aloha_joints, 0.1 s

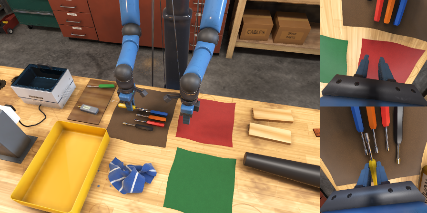R joints -8 14 86 0 -100 103, 518 -158 931, 0 0 -100, 100 -9 0, 20. L joints -10 26 75 0 -101 95, 583 123 971, 0 0 -100, -100 10 0, 30. Torso joints 817. Camera 1181 131 1799, -61 -13 -78, -16 99 -4
[-0.182, 0.455, 1.306, 0.002, -1.760, 1.658, 0.31, -0.133, 0.238, 1.502, -0.002, -1.738, 1.790, 0.21, 0.817]

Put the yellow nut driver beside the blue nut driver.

[-0.182, 0.455, 1.306, 0.002, -1.760, 1.658, 0.31, -0.132, 0.234, 1.456, -0.002, -1.689, 1.789, 0.00, 0.817]
